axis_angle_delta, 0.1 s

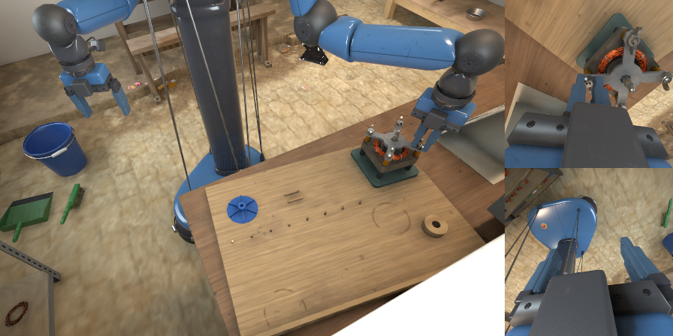R 216 -245 158, 0 0 -100, 0 -100 0, 94. L 365 531 124, 0 0 -100, -69 -72 0, 14. Base. Camera 812 155 635, -62 -3 -79, 3 100 -6

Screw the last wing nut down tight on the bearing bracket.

right position: 0.0 0.0 0.0
left position: 0.1 0.1 0.1; rotation: 0.30 0.07 -0.95 0.5; gripper: 2.6
base: 0.0 0.0 0.0
